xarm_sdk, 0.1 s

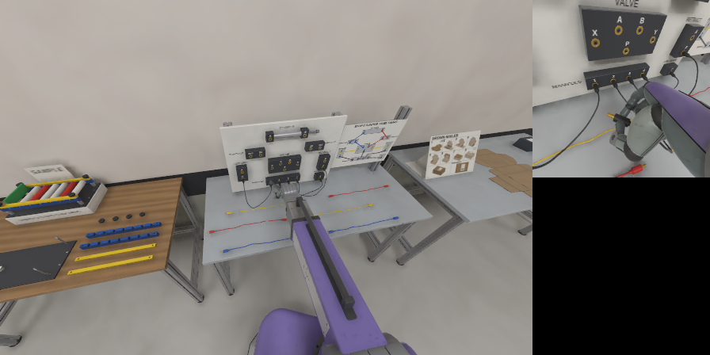R 683 266 147, 7 46 -88, 93 -34 -10, 0, tips 18 36 104, 19 58 104, 7 32 70, -8 29 64, -17 32 56. Base. Camera 36 190 920, 70 15 -70, 21 -98 0
arm.set_servo_cartesian([682.9, 266.3, 147.2, -173.4, -27.2, 66.8])
arm.set_gripper_position(0)
arm.move_thumb(18.2, 35.6, 104.2)
arm.move_index(18.9, 58.3, 104.3)
arm.move_middle(6.8, 32.2, 69.8)
arm.move_ring(-7.9, 29.1, 64.0)
arm.move_little(-17.3, 31.6, 56.3)
base.move(0.0, 0.0, 0.0)

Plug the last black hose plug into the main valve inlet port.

arm.set_servo_cartesian([712.0, 253.7, 157.6, -173.0, -26.7, 56.5])
arm.set_gripper_position(4)
arm.move_thumb(18.5, 42.9, 99.8)
arm.move_index(20.9, 48.1, 98.2)
arm.move_middle(6.8, 32.2, 69.7)
arm.move_ring(-7.9, 29.6, 63.5)
arm.move_little(-16.3, 31.1, 57.2)
